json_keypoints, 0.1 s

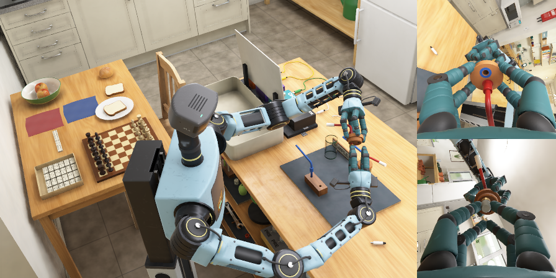R 562 158 340, 3 91 41, 0 -41 91, 9, tips 18 -13 130, 19 12 130, -19 5 130, -19 -5 130. L 554 203 362, -1 -91 -42, -43 -37 82, 34, tips 19 25 130, 19 -25 130, -19 -24 130, -19 25 131. Base. Camera 353 -1015 1394, -18 75 -64, 98 12 -13
{"right": {"points": [558.6, 48.7, 290.8, 561.9, 164.0, 326.8, 561.8, 152.2, 353.0], "thumb": [18.3, -13.3, 130.2], "index": [18.6, 11.7, 130.4], "middle": [-18.6, 5.2, 129.9], "ring": [-18.6, -5.2, 129.9]}, "left": {"points": [556.1, 311.7, 411.7, 543.0, 192.7, 383.8, 565.9, 212.6, 339.5], "thumb": [19.3, 25.2, 129.7], "index": [18.6, -24.7, 130.4], "middle": [-18.6, -24.4, 130.4], "ring": [-18.6, 25.0, 130.5]}, "base": [0.0, 0.0, 0.000]}

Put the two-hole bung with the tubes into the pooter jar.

{"right": {"points": [555.6, 53.4, 281.1, 553.3, 166.4, 322.4, 564.5, 159.4, 337.4], "thumb": [18.6, 0.5, 123.7], "index": [18.6, -9.9, 119.5], "middle": [-18.6, -13.4, 118.7], "ring": [-18.6, 13.4, 118.7]}, "left": {"points": [552.6, 307.9, 415.9, 535.1, 195.1, 374.4, 568.6, 202.6, 357.4], "thumb": [18.2, 1.4, 121.0], "index": [20.6, 14.3, 109.4], "middle": [-16.6, 14.6, 108.4], "ring": [-16.6, -15.0, 109.5]}}
